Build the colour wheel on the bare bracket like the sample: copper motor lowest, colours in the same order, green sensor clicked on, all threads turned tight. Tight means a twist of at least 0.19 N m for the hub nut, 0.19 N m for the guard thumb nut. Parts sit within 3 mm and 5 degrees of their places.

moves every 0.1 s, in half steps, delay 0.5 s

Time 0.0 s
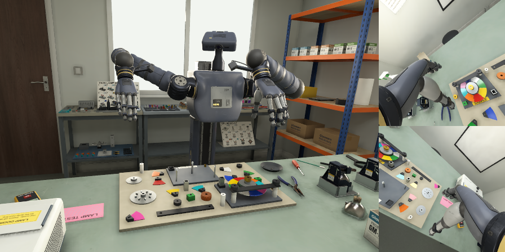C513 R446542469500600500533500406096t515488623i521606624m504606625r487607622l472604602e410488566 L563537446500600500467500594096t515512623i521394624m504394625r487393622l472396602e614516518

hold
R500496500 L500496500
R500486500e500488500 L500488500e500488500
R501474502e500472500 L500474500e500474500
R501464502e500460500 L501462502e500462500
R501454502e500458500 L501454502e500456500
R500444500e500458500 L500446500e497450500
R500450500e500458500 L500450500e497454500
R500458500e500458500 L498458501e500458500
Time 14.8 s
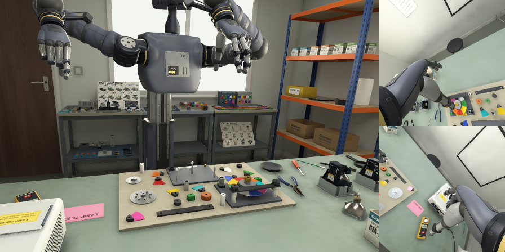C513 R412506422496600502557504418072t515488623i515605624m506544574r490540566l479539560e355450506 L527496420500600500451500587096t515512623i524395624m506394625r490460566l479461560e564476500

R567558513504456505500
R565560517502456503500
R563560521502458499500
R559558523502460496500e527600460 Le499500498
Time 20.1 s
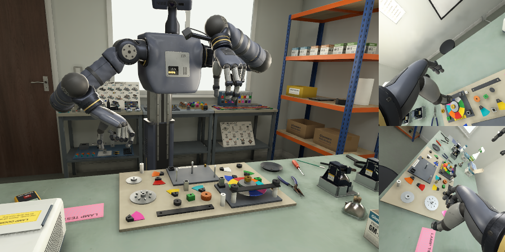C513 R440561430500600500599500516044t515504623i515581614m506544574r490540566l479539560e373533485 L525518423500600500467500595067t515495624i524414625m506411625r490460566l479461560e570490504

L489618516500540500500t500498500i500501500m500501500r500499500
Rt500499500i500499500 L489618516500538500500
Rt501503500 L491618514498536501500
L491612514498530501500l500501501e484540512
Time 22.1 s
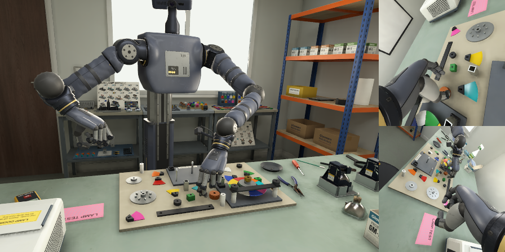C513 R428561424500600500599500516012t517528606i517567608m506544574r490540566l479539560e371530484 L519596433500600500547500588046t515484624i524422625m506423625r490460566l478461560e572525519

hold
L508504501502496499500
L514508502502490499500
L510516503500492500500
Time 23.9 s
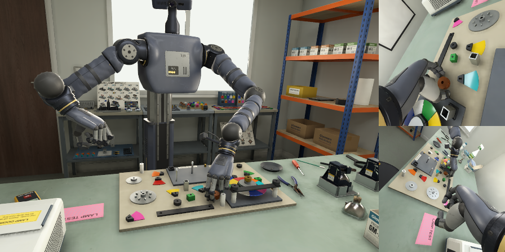C513 R428561424500600500599500516012t517528606i517567608m506544574r490540566l479539560e371530484 L525601435500600500543500590043t515482624i524424625m506424625r490460566l478461560e573528522

Lt500496500i500505500m500505500
Lt499500500i500501500m500501500
Lt500493499i499502499m500502499r500499499l501499499
Lt501486496i499505498m500505497r500500497l501500497
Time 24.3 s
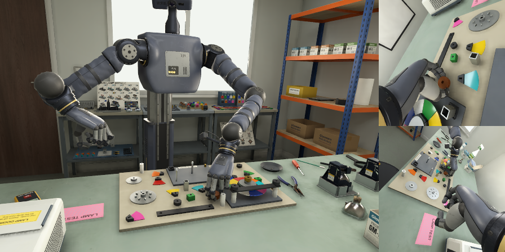C513 R428561424500600500599500516012t517528606i517567608m506544574r490540566l479539560e371530484 L525601435500600500543500590032t515477624i524430625m506431625r490460566l478461560e574528522

Lt502482495i499507498m500508497
Lr500500497l501500497
L500498500t501484496i499509498m500509497r500500497l501500497
Lr500500497
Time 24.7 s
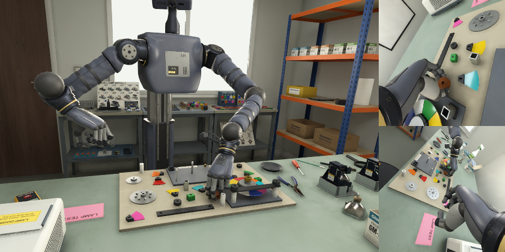C513 R428561424500600500599500516012t517528606i517567608m506544574r490540566l479539560e371530484 L525601435500600500543500590029t515477625i524433626m506433626r490460566l478461560e573528522

Lr500500497l500500498
Lr500500497l500500498
hold
Lr500499497l500499498
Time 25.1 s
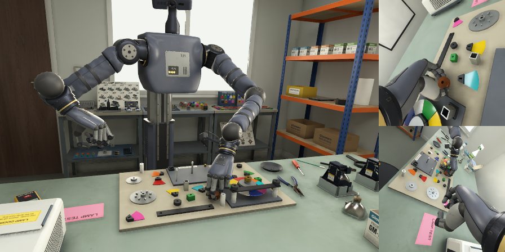C513 R428561424500600500599500516012t517528606i517567608m506544574r490540566l479539560e371530484 L525601435500600500543500590026t516474624i524433625m506433625r490460563l479461557e573528522

L500496500
L498476501500502500500
L498452504500508500500
L493426518500520500500i499508498r499499499l500499499
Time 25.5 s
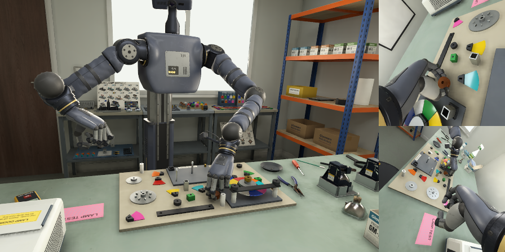C513 R428561424500600500599500516012t517528606i517567608m506544574r490540566l479539560e371530484 L525601435500600500543500590026t516475624i524434625m506433625r490460560l479461554e573528522

L484414539500530500500e545452507
L468430568500540500500e546458518
L455456593501546502500r500498499l500499499e540476527
L449478605501542502500e532492533
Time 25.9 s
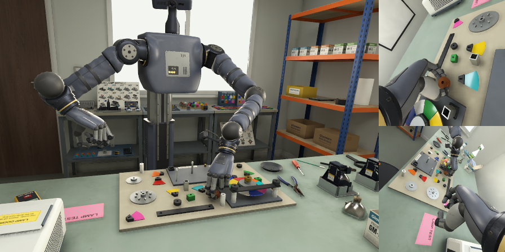C513 R428561424500600500599500516012t517528606i517567608m506544574r490540566l479539560e371530484 L525599435500600500543500590026t516475624i524434625m506433625r491459557l479460552e574527522

L449494610501538502500e525500534
L450504604501532502500e517506530
L455510593501526502500e511512524
L467516567501520502500e505512516
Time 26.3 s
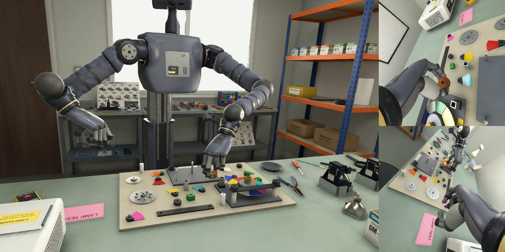C513 R428561424500600500599500516012t517528606i517567608m506544574r490540566l479539560e371530484 L520582446500600499565500576026t516475624i524434625m506433625r490459556l478459551e585518526

L480522540501516502500e499508506
L493516518
L498506504
L500500500
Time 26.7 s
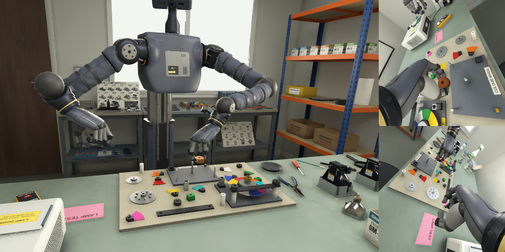C513 R428561424500600500599500516012t517528606i517567608m506544574r490540566l479539560e371530484 L510581466500600499581501559026t516475624i524434625m506433625r490457556l478458550e589518531

hold
hold
L502504499502500499500
L502508499
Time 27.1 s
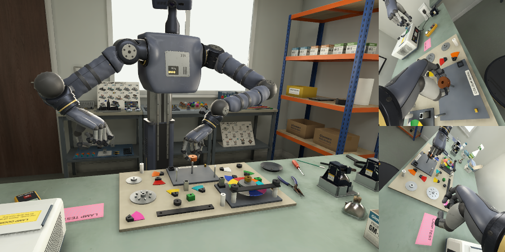C513 R428561424500600500599500516012t517528606i517567608m506544574r490540566l479539560e371530484 L505585476499600499587501549026t516475624i524434625m506433625r490457556l478458550e589520534

L500510500
L500510500
L500510500
L500512500
L500512500
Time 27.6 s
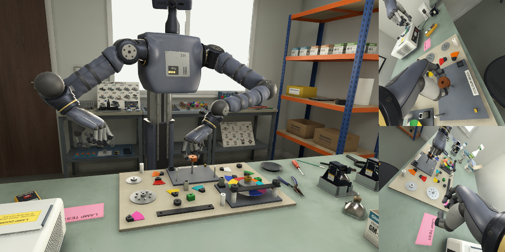C513 R428561424500600500599500516012t517528606i517567608m506544574r490540566l479539560e371530484 L505585476499600500587500549026t516475624i524434625m506433625r490457556l478458550e589520533

L500510500
L500508500
hold
hold
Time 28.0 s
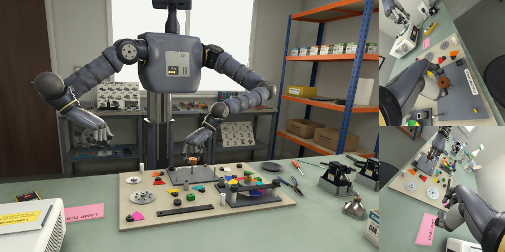C513 R428561424500600500599500516012t517528606i517567608m506544574r490540566l479539560e371530484 L505588476499600500587500549026t516474624i524434625m506433625r490457556l478458550e588521533

L501500502
L501514502
L500532500
L500540500
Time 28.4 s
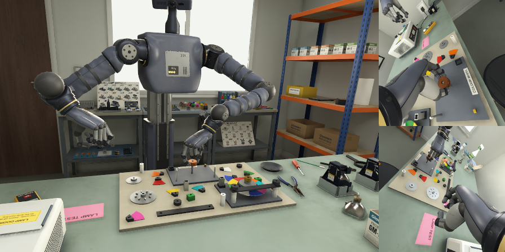C513 R428561424500600500599500516012t517528606i517567608m506544574r490540566l479539560e371530484 L505590476499600500587500549026t516474624i524434625m506433625r490457556l478458550e588522534

L501536502
L501524502
L500512500t500488498i499506499m500507498
L500504500t500496499i500502499m500502499
